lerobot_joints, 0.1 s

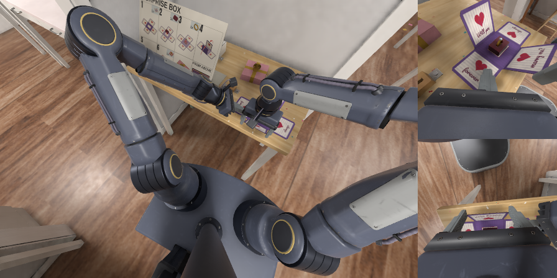R joints -9 36 36 107 -39 65 75, 368 -9 62, 0 -1 -100, 15 99 -1, 97. L joints 32 36 35 122 43 11 67, 458 71 17, 35 -68 -64, -89 -46 0, 0. Torso joints 400. Base. Camera 27 27 592, 38 18 -91, 42 -91 0
{"right_j1.pos": -8.9, "right_j2.pos": 35.6, "right_j3.pos": 36.4, "right_j4.pos": 107.2, "right_j5.pos": -39.3, "right_j6.pos": 64.8, "right_j7.pos": 75.0, "right_grip.pos": 88, "left_j1.pos": 32.1, "left_j2.pos": 35.7, "left_j3.pos": 35.4, "left_j4.pos": 121.5, "left_j5.pos": 42.6, "left_j6.pos": 10.9, "left_j7.pos": 66.9, "left_grip.pos": 0, "t1.pos": 400.3, "forward.pos": 0.0, "left.pos": 0.0, "turn_left.pos": 0.0}

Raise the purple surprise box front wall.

{"right_j1.pos": -8.1, "right_j2.pos": 35.4, "right_j3.pos": 36.9, "right_j4.pos": 104.1, "right_j5.pos": -38.8, "right_j6.pos": 67.2, "right_j7.pos": 72.9, "right_grip.pos": 85, "left_j1.pos": 31.8, "left_j2.pos": 35.8, "left_j3.pos": 35.0, "left_j4.pos": 121.5, "left_j5.pos": 42.5, "left_j6.pos": 10.9, "left_j7.pos": 67.1, "left_grip.pos": 0, "t1.pos": 400.1, "forward.pos": 0.0, "left.pos": 0.0, "turn_left.pos": 0.0}
